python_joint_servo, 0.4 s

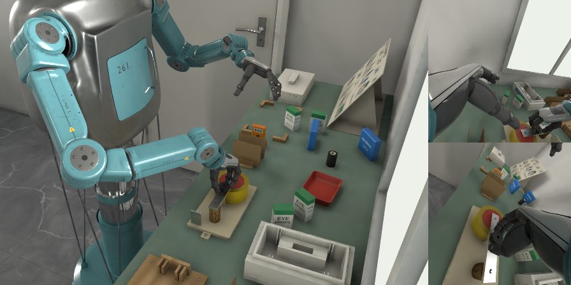R joints 46 31 -65 93 61 -53 -17, 441 -66 90, -1 -1 -100, 39 92 -1, 31, tips 15 23 124, 24 70 125, 6 69 125. L joints 4 33 -3 124 58 -53 46, 450 163 282, 15 -83 -53, -99 -12 -10, 96, tips 15 12 123, 21 -106 124, 4 -106 125. Torso joints 425. Base. Camera 759 -917 846, -32 77 -56, 92 39 2
right.servo_j([0.797, 0.545, -1.139, 1.619, 1.066, -0.928, -0.302])
right.gripper.move(0.031)
right.move_thumb(0.015, 0.023, 0.124)
right.move_index(0.024, 0.070, 0.125)
right.move_middle(0.006, 0.069, 0.125)
left.servo_j([0.078, 0.568, -0.046, 2.167, 1.016, -0.918, 0.795])
left.gripper.move(0.096)
left.move_thumb(0.015, 0.012, 0.123)
left.move_index(0.021, -0.106, 0.124)
left.move_middle(0.004, -0.106, 0.125)
torso.move(0.425)
base.move(0.000, 0.000, 0.000)

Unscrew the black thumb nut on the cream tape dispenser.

right.servo_j([0.539, 0.407, -0.979, 1.828, 0.213, -1.262, 0.743])
right.gripper.move(0.030)
right.move_index(0.024, 0.069, 0.125)
right.move_middle(0.006, 0.067, 0.125)
left.servo_j([0.078, 0.568, -0.046, 2.167, 1.015, -0.918, 0.795])
